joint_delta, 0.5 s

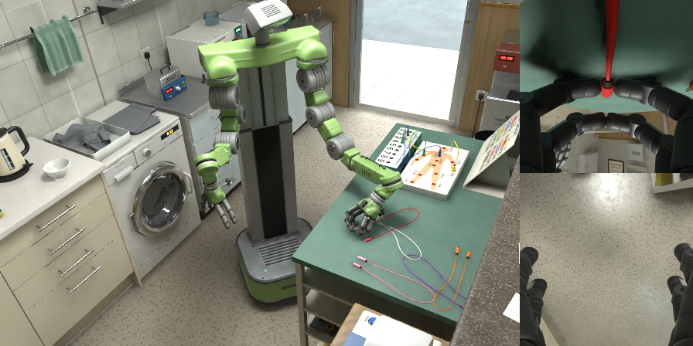R joints 26 -37 94 56 116 154 61, 397 -343 911, -2 3 -100, 87 48 0, 126, tips 18 -74 147, 18 74 147, -18 74 147, -18 -74 147. L joints 16 16 25 53 90 -125 -141, 571 156 814, 7 -71 -70, 100 10 1, 9, tips 19 13 130, 18 -12 130, -18 -7 131, -18 7 131. Torso joints 683. Base. Camera 1850 -468 2111, -80 17 -57, 27 96 -9

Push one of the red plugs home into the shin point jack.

R500499501500500500500500t500500500i500500500m500500500r500500500 L500494510503508488513491t500489495i500515492m500513490r500487490 B500500500
